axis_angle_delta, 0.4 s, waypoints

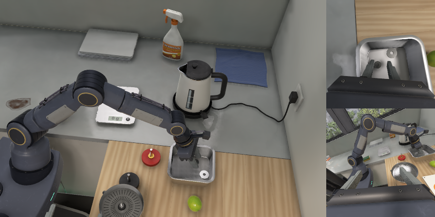R 408 -81 1193, -25 89 -38, 95 17 -25, 110. L 672 326 934, 44 -1 -90, -2 -100 0, 37. Camera 682 -325 1992, -15 63 -76, 96 27 3

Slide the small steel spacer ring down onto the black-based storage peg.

right position: 0.0 0.0 0.0
left position: 0.0 0.5 -1.1; rotation: -0.01 0.01 1.00 8.1
